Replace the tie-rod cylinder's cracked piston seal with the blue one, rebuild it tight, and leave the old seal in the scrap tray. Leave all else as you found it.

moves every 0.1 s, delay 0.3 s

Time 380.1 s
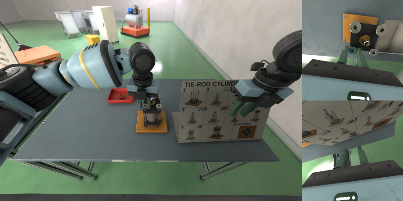C545 R577574301500600500599500490030e633537252 L492584319500600500598500479025e418540296 E500545

L499500500500502500511
hold
hold
hold
L500498500e500495500
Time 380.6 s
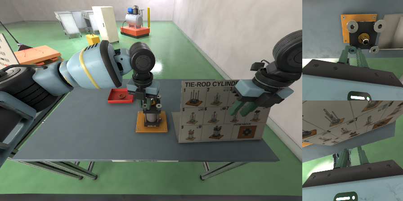C545 R577574301500600500599500490030e633537252 L492584319500600500596500473024e418541296 E500545

L500493500
L498486501
L495478500
L485477499
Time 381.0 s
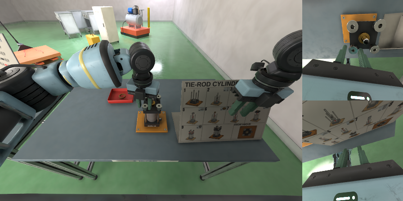C545 R577574301500600500599500490030e633537252 L491584319500600500596500472035e418540296 E500545

L471479499
L457483499500500500540e463492488
L447486498500500500540e455486482
L443488498499500500540e454485478
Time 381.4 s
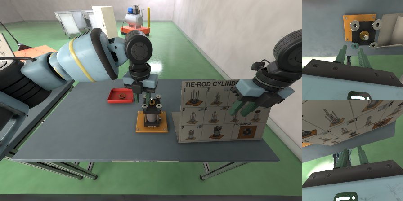C545 R577574300500600500599500490030e633537252 L488576319500600500596500472035e416536296 E500545

L444489498499500500529e457493477
L454491498e466499480
L468494498e477499485
L482496499e489498492
